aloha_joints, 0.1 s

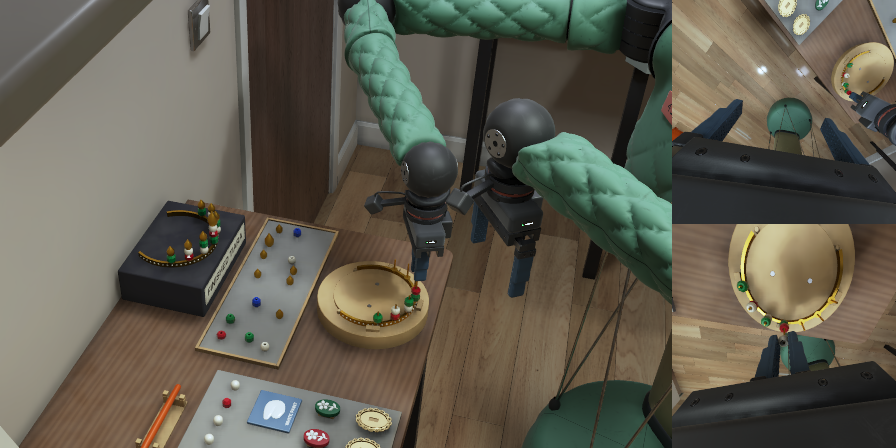R joints 86 35 -96 120 -97 85 -83, 614 -23 913, 0 0 -100, -18 -98 0, 14. L joints 99 55 -85 126 -79 97 -108, 607 207 1120, 0 0 -100, 0 -100 0, 110. Torso joints 660. Base. Camera 1145 1067 1948, -26 -74 -62, -95 31 3
[1.730, 0.957, -1.484, 2.194, -1.376, 1.692, -1.889, 1.00, 1.507, 0.602, -1.669, 2.101, -1.691, 1.480, -1.450, 0.12, 0.660, 0.000, 0.000, 0.000]

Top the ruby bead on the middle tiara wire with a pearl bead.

[1.730, 0.957, -1.484, 2.194, -1.376, 1.692, -1.889, 1.00, 1.493, 0.601, -1.678, 2.097, -1.709, 1.471, -1.451, 0.08, 0.660, 0.000, 0.000, 0.000]
